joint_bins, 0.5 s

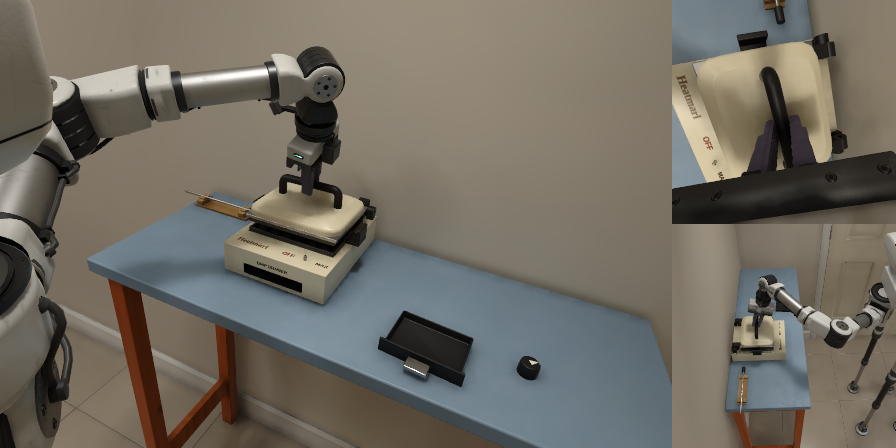R joints -49 106 81 93 92 93 43, 822 36 158, 28 16 -95, 96 1 29, 15. Torso joints 584. Base. Camera 178 -291 471, 81 34 -48, 42 -90 8

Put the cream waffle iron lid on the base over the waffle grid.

128 125 131 131 131 125 126 0 128 128 128 128
